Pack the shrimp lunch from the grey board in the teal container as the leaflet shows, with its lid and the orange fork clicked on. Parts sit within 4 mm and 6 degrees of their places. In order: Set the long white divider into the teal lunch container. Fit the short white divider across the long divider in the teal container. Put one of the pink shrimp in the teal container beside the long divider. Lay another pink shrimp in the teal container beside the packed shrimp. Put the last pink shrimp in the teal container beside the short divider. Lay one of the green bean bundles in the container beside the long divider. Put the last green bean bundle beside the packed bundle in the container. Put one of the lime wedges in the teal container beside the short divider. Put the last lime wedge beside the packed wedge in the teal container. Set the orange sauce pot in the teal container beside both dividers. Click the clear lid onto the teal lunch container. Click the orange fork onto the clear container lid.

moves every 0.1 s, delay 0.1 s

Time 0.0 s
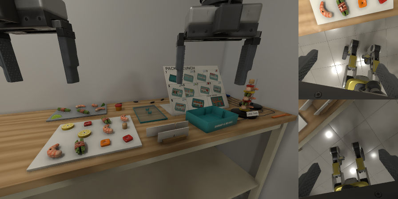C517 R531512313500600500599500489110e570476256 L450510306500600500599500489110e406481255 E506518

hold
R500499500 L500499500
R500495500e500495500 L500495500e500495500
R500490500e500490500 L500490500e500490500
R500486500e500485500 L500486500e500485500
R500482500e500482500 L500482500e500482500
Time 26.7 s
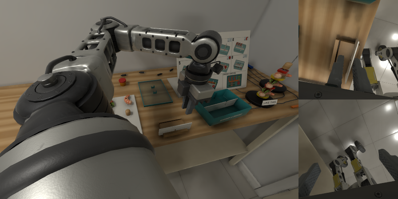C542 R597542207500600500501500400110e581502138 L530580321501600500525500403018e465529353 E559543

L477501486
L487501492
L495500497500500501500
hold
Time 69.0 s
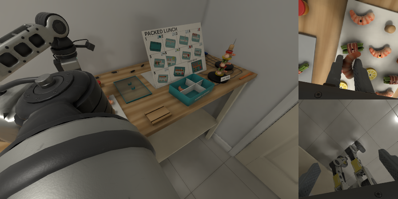C543 R597541207500600500501500400110e580502138 L430575349500600500553500415021e399541287 E559543

B498500541
R501500501 L499500500e501504501 B499500551
R501500501 Le501505501 B500500551
B501500540
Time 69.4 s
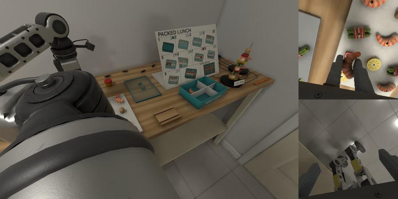C542 R597541207500600500501500400110e581502138 L430575349500600500553500415021e400541287 E559543

L501500500 B501500521
hold
R500500499 L502500501e500495502
R499500499
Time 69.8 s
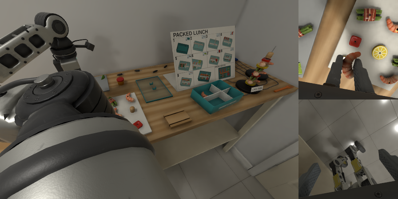C542 R598541207500600500501500400110e581502138 L430575349500600500553500415021e400542287 E559543

L500500500
hold
hold
L512501502500497500500e500488506
L527502504500492500500e500480512
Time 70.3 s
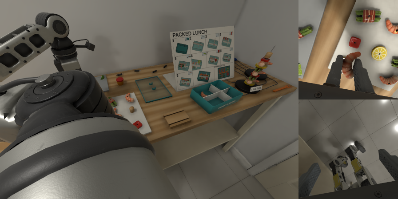C542 R597541207500600500501500400110e581502138 L431575349500600501554500416021e400539288 E559543

L543503507500488500500e502474524
L555504509500485500500
L561506509500483500500
L563505509500482500500
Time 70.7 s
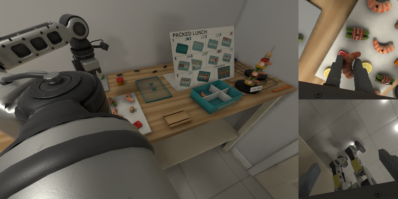C542 R597541207500600500501500400110e581502138 L448576352500600500566500425021e401532298 E559543

L563505509500482499500e526498555
L563505510500482499500e531500554
L562505510501482499500e537502552
L562505510501482500500
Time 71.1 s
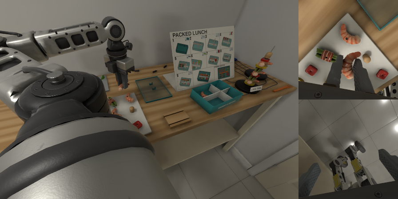C542 R597541207500600500501500400110e581502138 L475578356500600500583500445021e412530321 E559543

L563504509500482500500
L563505509500482499500
L563505510500482499500
L562505510500482500500
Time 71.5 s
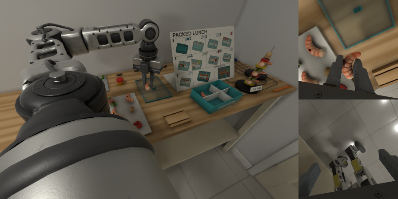C542 R597541207500600500501500400110e581502138 L502581360499600500595501469021e433531341 E559543

L563505509500482500500
L563504509501482499500
L563504510501482499500e560502512
L562505510501482500500
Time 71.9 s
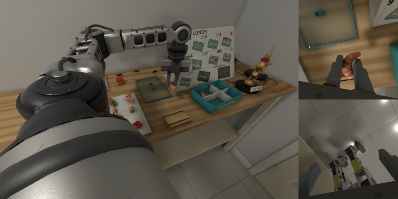C542 R597541207500600500501500400110e581502138 L529583364499600500600501495021e458534352 E559543

L563504511501483500500
L562505510500483499500
L562504510500483499500
L559504510501483499500
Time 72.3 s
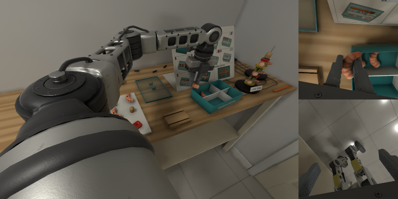C542 R597541207500600500501500400110e581502138 L556585368499600499598501521021e486535352 E559543

L548503509501486499500
L534502507501490499500
L520501505501494499500
L511500503501497500500
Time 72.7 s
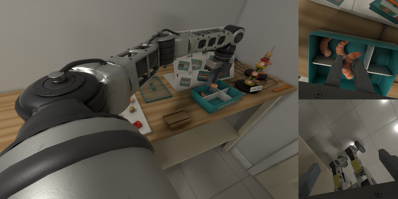C542 R597541207500600500501500400110e581502138 L576587371499600499591501541021e510535343 E559543

L505500502
hold
hold
hold
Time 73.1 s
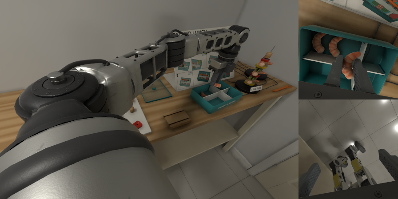C542 R597541207500600500501500400110e581502138 L580587371499600500590501543021e515535340 E559543

hold
L499506503
L498513505
L499522504
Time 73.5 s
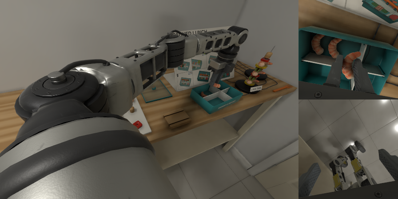C542 R597541207500600500501500400110e581502138 L579588372499600500590501543021e515535341 E559543

L500526502
L500527500e500510498
L500524500e500508498
L500518500
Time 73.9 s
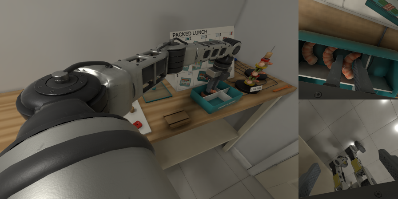C542 R597541207500600500501500400110e581502138 L579599373499600500590501543021e516539340 E559543

L500510500
L501504500
L500501500
hold
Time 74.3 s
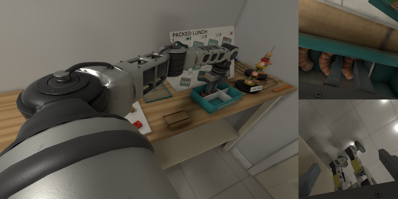C542 R597541207500600500501500400110e581502138 L579603373499600500590501543021e517542339 E559543

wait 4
L499500500
hold
hold
hold
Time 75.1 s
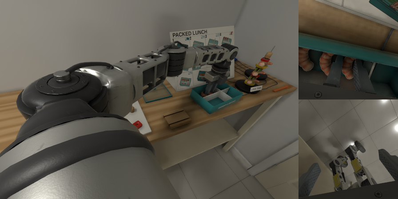C542 R597541207500600500501500400110e581502138 L579603373499600500590501543021e516542339 E559543

L500500500500501500503
hold
L500496500
L500489500
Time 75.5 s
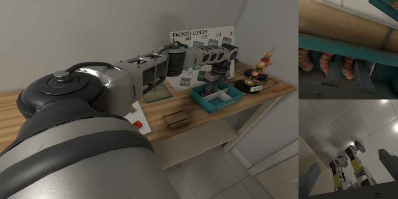C542 R597541207500600500501500400110e581502138 L579603373499600500591501542024e516542339 E559543

L501477500
L501465500
L489462500500502499500
L470468501500505500500
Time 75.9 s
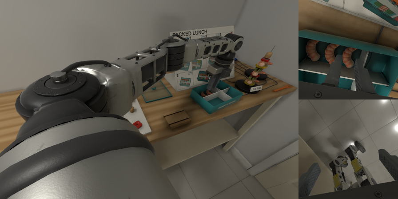C542 R597541207500600500501500400110e581502138 L579592373500600500591500542024e515538340 E559543

L451479504500507500500e443491528
L440491504500510500500
L434499504499511500500
L433501504499511500500
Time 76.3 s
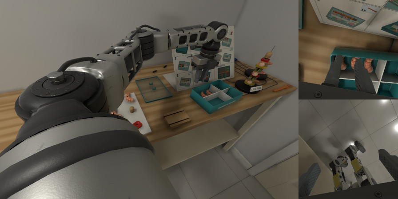C542 R597541207500600500501500400110e581502138 L558584374500600501595499531024e493534351 E559543

L433501504499511501500
L433501503499512501500
L432502503499512500500
L432501504500511500500
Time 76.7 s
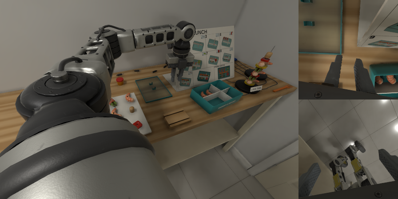C542 R597541207500600500501500400110e581502138 L529584376500600500599500514024e464534353 E559543

L433501504500511501500
L434501504499511501500
L434501504499510500500
L434500504500508500500e454494472
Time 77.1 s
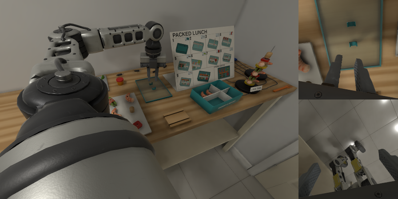C542 R597541207500600500501500400110e581502138 L500585378500600500600500498024e439532345 E559543

L434500504500507501500e459496469
L435501504500507500500e464496468
L434501504500507500500e468498468
L434500504500505501500
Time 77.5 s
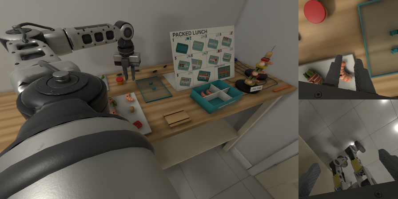C542 R597540207500600500501500400110e581502138 L472584380501600500599499487024e421529332 E559543

L434501505500504501500
L434501505499504501500
L434500505500503500500
L434500504500502500500
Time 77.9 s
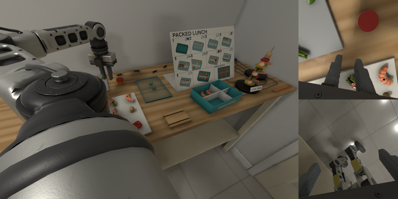C542 R597541207500600500501500400110e581502138 L443585382500600500598500481024e411528319 E559543

L434501504500502500500e491502483
L434501504500502501500e494505489
L434500504500502501500
L434501504500502501500
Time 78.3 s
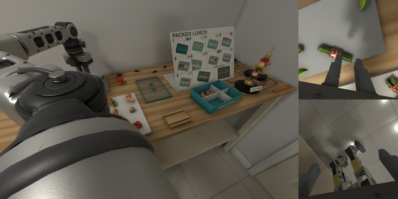C542 R597542207500600500501500400110e581502138 L411586383501600500598499478024e406530312 E559543

L437501505500502501500
L442502505500502501500
L448505504500502501500
L461513503501502501500
